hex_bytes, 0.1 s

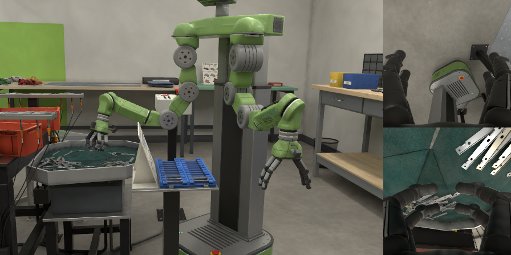R -466 452 1750, -25 94 -24, 68 0 -74, 24, tips 18 -20 131, 18 20 131, -18 20 130, -18 -20 131. L 315 400 1163, 0 100 0, -99 0 -10, 126, tips 18 74 147, 18 -74 147, -18 -74 147, -18 74 147. Base. Camera 514, 0 18 98, 100 -2 0

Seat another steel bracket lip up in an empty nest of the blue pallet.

8AE6BB7CD7D17FC781CFD8008008008008008008008008008008008007FD8037FE800800800000800800800800800800800800800800800800800800800
